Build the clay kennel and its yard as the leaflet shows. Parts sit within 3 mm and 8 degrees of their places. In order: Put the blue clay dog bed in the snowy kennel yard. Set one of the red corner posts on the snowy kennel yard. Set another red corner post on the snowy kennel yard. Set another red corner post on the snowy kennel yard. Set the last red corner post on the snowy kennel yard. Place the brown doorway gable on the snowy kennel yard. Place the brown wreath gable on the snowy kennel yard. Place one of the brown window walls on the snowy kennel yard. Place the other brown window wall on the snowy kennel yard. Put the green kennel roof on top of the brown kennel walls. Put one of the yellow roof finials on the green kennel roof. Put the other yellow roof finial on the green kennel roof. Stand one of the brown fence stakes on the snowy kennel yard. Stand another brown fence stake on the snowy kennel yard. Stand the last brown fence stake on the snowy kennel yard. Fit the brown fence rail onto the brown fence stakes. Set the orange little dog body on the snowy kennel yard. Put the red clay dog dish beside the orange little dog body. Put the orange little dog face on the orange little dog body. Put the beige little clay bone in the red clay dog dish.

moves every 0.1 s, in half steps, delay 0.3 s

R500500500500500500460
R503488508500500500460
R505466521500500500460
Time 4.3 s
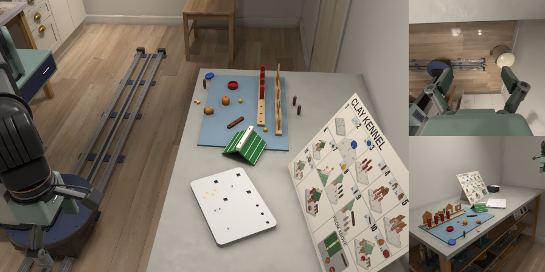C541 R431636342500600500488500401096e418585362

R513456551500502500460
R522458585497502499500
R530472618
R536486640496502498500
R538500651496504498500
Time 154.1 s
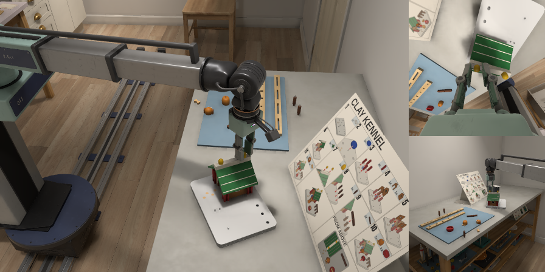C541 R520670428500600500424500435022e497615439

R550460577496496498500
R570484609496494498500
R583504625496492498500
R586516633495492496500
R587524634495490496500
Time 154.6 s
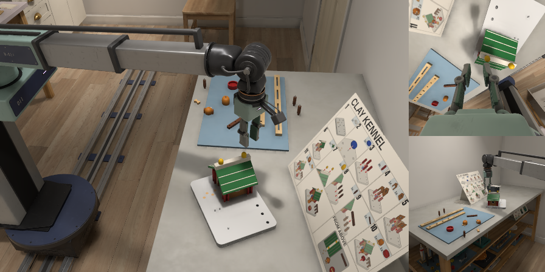C541 R525662436501600499425500434026e500608444

R587528634494490495500
R587532634494490495500
R587534634495490493500
R587536634495490493500
R586538633497488495500
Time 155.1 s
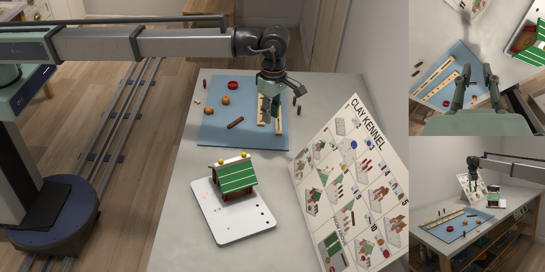C541 R543666464503600495429499429026e516611470

R585542631497490495500
R583544628498490494500
R578546621498492494500
R568550606498492494500
R557554587
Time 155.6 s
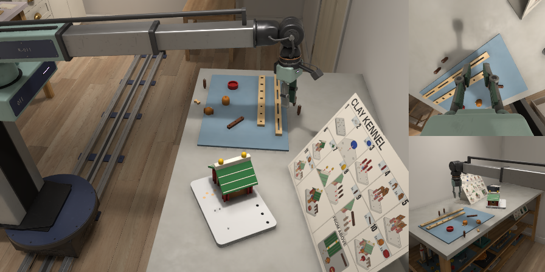C541 R562674492507599492435499424026e531618497

R538552559
R522548536
R510534518
R505518507
hold
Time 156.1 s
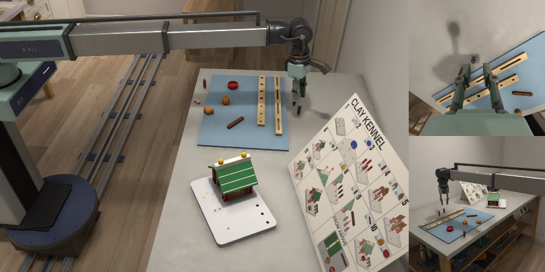C541 R574684512510599491438500422026e543628517

R500500500500498500500
hold
hold
hold
R501516497
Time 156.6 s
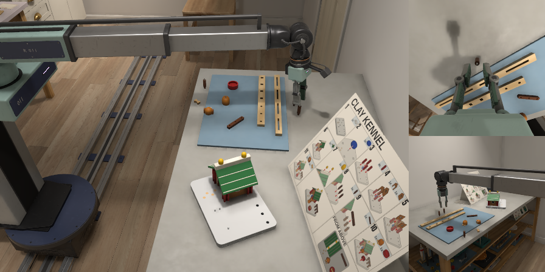C541 R575688513511599492438500421026e544632519

R504530495
R505542494
R504542495
R503534498
R502524499
R502512499
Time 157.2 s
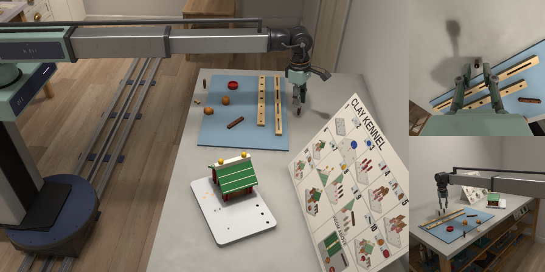C541 R576691513511599492439500421026e545635518

hold
hold
R500500500500500500481
hold
hold
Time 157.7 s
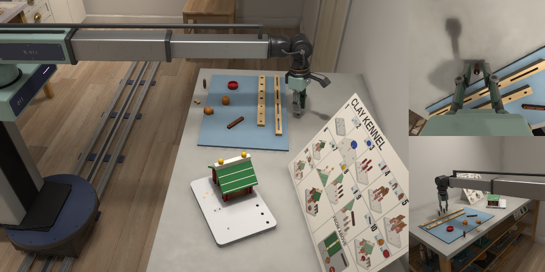C541 R576696512511599492439500421026e545640518

hold
hold
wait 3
R498478489
R491456477
R480444443
